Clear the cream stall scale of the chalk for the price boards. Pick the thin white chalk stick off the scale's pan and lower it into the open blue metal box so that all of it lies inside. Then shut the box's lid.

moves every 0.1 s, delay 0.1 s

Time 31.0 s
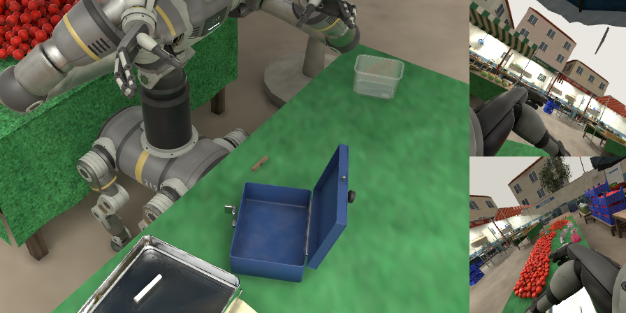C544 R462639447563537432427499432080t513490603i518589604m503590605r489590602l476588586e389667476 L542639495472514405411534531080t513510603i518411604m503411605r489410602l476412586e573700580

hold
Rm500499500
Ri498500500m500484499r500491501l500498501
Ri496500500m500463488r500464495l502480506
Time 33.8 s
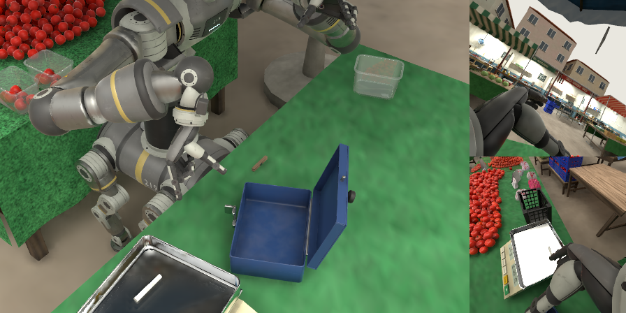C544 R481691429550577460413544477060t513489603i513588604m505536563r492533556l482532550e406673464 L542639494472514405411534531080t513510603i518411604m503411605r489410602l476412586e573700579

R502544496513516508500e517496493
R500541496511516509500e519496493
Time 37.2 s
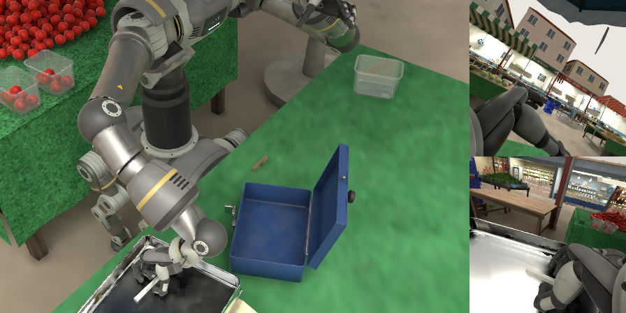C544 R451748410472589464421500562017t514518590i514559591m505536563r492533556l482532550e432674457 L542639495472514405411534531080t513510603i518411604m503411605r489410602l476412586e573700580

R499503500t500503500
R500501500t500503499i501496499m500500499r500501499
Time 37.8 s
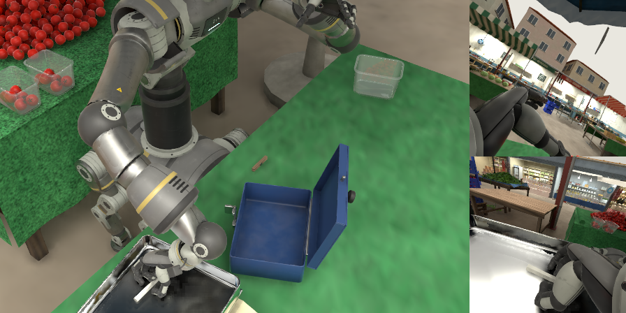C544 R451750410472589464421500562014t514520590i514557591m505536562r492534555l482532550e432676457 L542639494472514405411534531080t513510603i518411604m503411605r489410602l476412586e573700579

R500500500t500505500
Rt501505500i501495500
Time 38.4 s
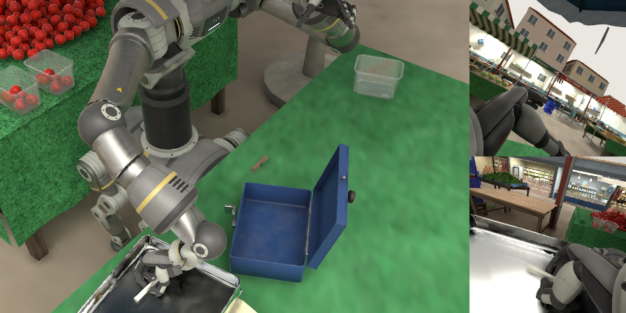C544 R451750410472589464421500562003t515526591i515549592m505536563r492534555l482532550e432676457 L542639495472514405411534531080t513510603i518411604m503411605r489410602l476412586e573700579

Ri501495500
Rt500500499i500499499
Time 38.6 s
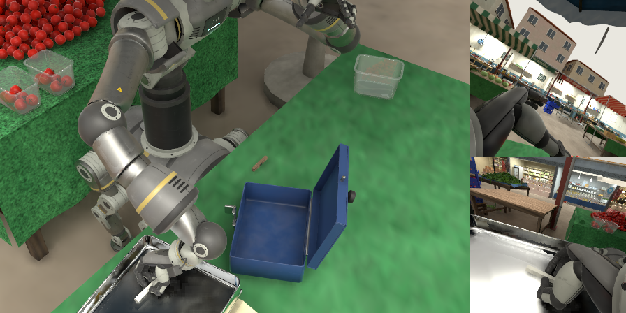C544 R451750410472589464421500562001t515528591i516546592m505536563r492534555l482532550e432676457 L542639495472514405411534531080t513510603i518411604m503411605r489410602l476412586e573700579

Rt500502498i500497498m500500499r500500499l500501499
Rt500504498m500500497r500500497l501500498
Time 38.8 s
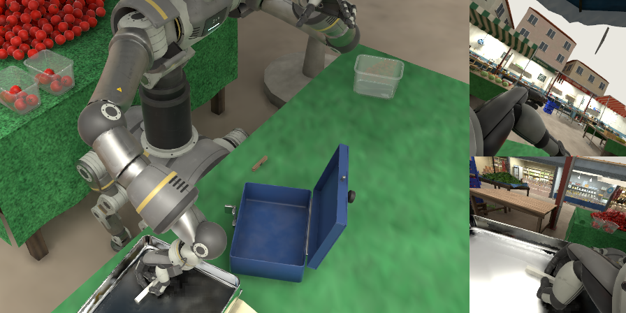C544 R451750410472589464421500562001t515527591i516546592m505536563r492534555l482532550e432676457 L542639495472514405411534531080t513510603i518411604m503411605r489410602l476412586e573700579

Rt500505498i500496498l501500498
R500496500t500504499m500500497l501500498
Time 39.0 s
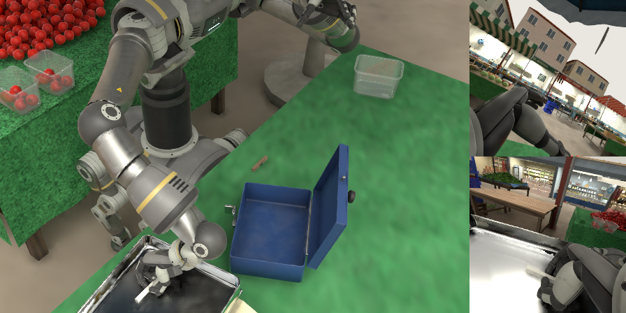C544 R451750410472589464421500562001t515527590i516546592m505536561r492534553l482533549e432676457 L542639495472514405411534531080t513510603i518411604m503411605r489410602l476412586e573700579

R500492500t500503499i500497499m500500497r500500498l500500498
R500489500
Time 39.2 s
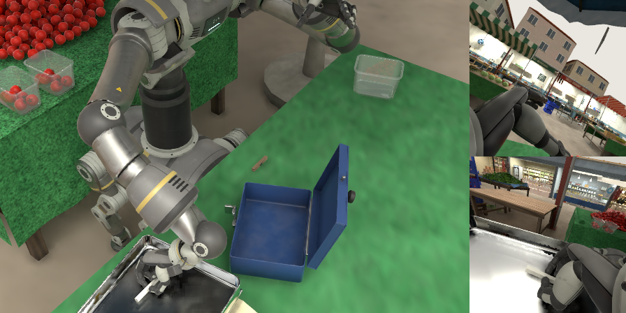C544 R451750410472589464421500562001t514528591i516546592m505536560r492534553l483533548e432676457 L542639495472514405411534531080t513510603i518411604m503411605r489410602l476412586e573700579

R500488500r500501499l500501499
R500486500
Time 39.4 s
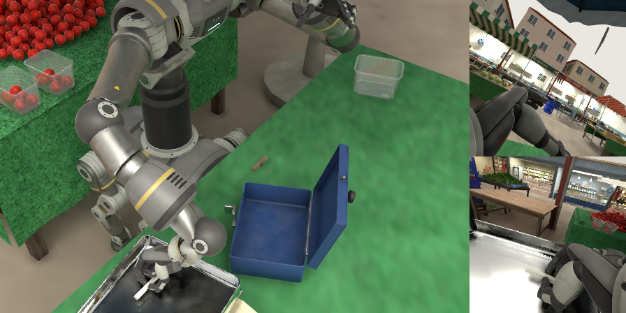C544 R451747410472589464421500562001t514527591i516546592m505536557r492534551l482533547e431675457 L542639495472514405411534531080t513510603i518411604m503411605r489410602l476412586e573700579

R500486500
R500486500
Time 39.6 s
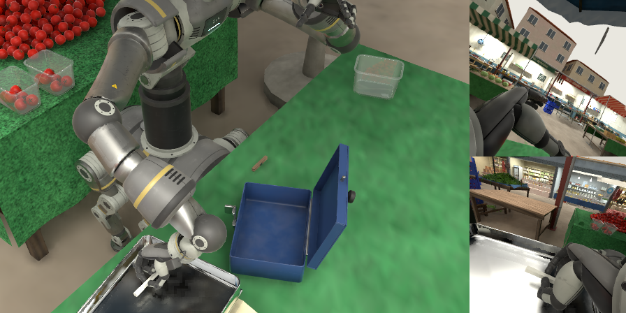C544 R451744410472589464421500562001t514527591i516546592m505536557r492535551l482534546e430674457 L542639495472514405411534531080t513510603i518411604m503411605r489410602l476412586e573700579

R500487500
R500492500
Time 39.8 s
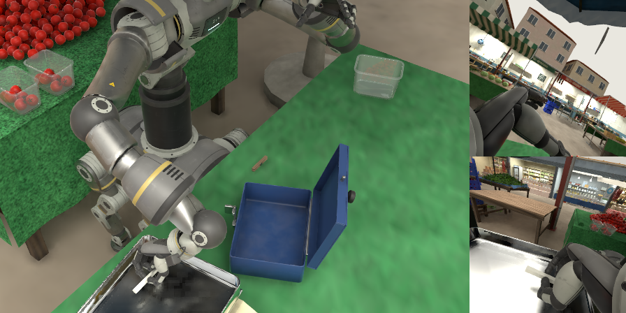C544 R451741410472589464421500562001t514527591i516546592m505536557r492535551l482534546e429673457 L542639495472514405411534531080t513510603i518411604m503411605r489410602l476412586e573700579

hold
R500500500
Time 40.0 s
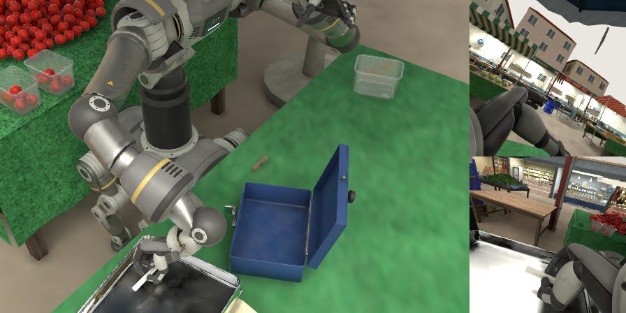C544 R451739410472589464421500562001t514527591i516546592m505536557r492535551l482534546e428672457 L542639495472514405411534531080t513510603i518411604m503411605r489410602l476412586e573700579

hold
R502499500500499500500
R512497501500498500500
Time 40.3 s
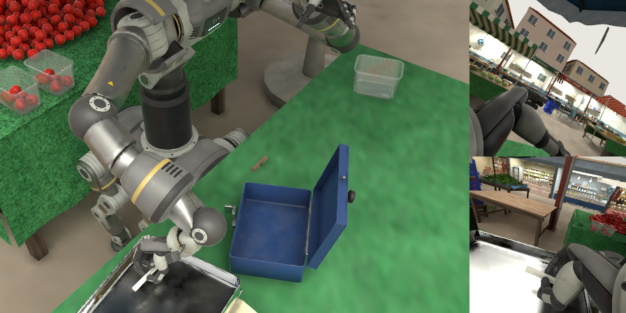C544 R451739410472589464421500562001t514527591i516546592m505536557r492535551l482534546e428672457 L542639495472514405411534531080t513510603i518411604m503411605r489410602l476412586e573700579

R524495503499496501500
R535494506497494502500
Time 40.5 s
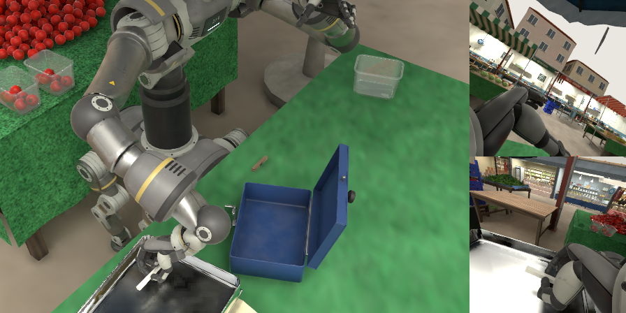C544 R455738410473589463420500560001t514527591i516546592m505536557r492535551l482534546e429672457 L542639495472514405411534531080t513510603i518411604m503411605r489410602l476412586e573700579

R541493509495493503500
R546493514492491505500
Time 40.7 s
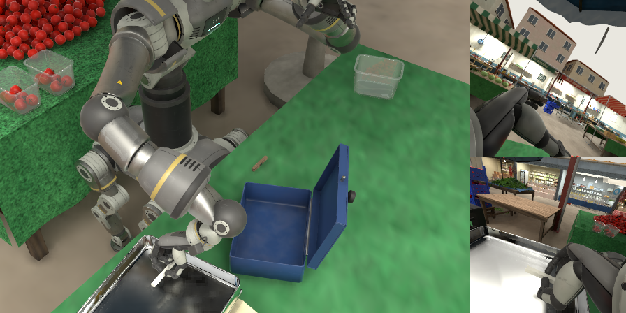C544 R463737412473587459417500556001t514527591i516546592m505536557r492535551l482534546e434671456 L542639494472514405411534531080t513510603i518411604m503411605r489410602l476412586e573700579

R548493518490489506500e535493500
R546495522489488506500e535493502
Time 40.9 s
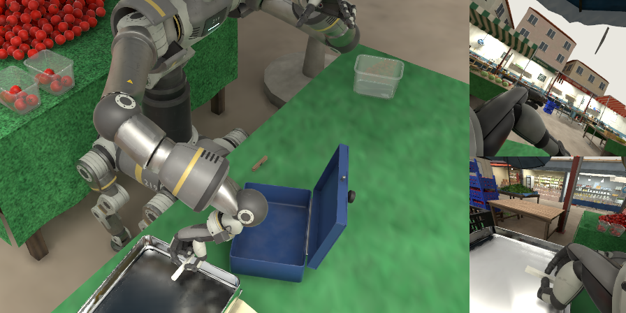C544 R473735415473583452413500550001t514527591i516546592m505536557r492535551l482534546e441671456 L542639495472514405411534531080t513510603i518411604m503411605r489410602l476412586e573700579

R544496524489487505500
R541498529489486504500
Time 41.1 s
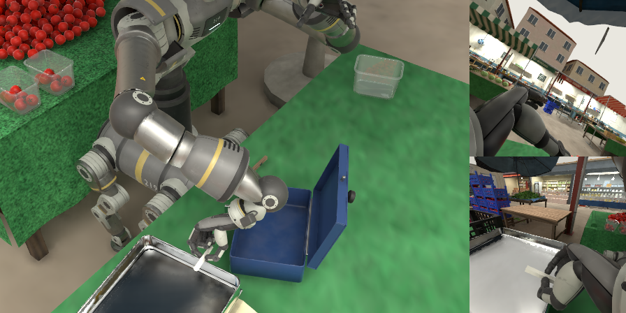C544 R480734418473579445410500544001t514527591i516546592m505536557r492535551l482534546e448669456 L542639494472514405411534531080t513510603i518411604m503411605r489410602l476412586e573700579

R540499532490485503500
R539501534493485502500
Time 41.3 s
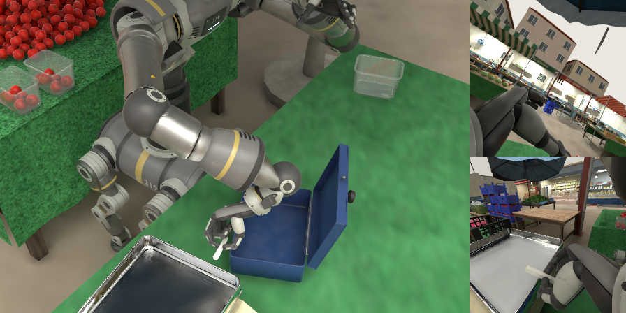C544 R491733426478572434405500531001t514527591i516546592m505536557r492535551l482534546e455669457 L542639495472514405411534531080t513510603i518411604m503411605r489410602l476412586e573700580

R537503537496485501500
R533507539500484500500e528499508
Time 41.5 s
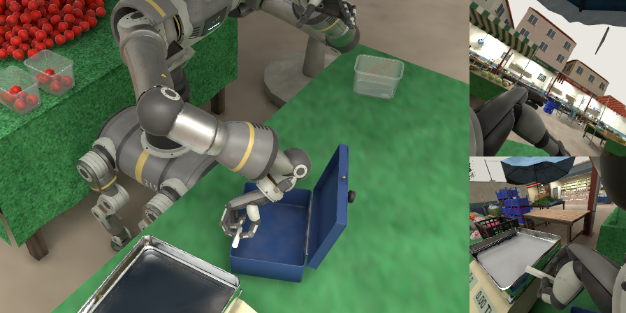C544 R500734433485569429402500520001t514527591i516546592m505536557r492535551l482534546e461669458 L542639495472514405411534531080t513510603i518411604m503411605r489410602l476412586e573700580

R530511539504484500500
R527516537508485500500
